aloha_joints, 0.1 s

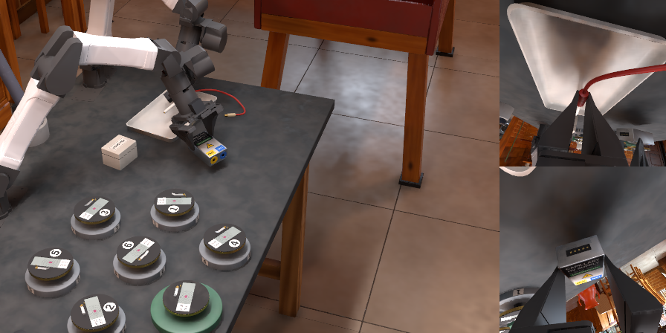R joints 41 38 71 53 114 77, 460 7 57, 49 -11 -87, 59 78 23, 57. L joints 8 13 107 67 62 -99, 350 216 48, -17 -45 -88, 96 -27 -5, 13. Camera 906 -1489 1115, -17 79 -59, 98 22 1
[0.144, 0.231, 1.863, 1.170, 1.082, -1.722, 0.17, 0.711, 0.659, 1.231, 0.923, 1.983, 1.343, 0.76]

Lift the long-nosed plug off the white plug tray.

[0.144, 0.183, 1.864, 1.167, 1.077, -1.728, 0.03, 0.694, 0.521, 1.391, 0.797, 1.863, 1.129, 0.62]
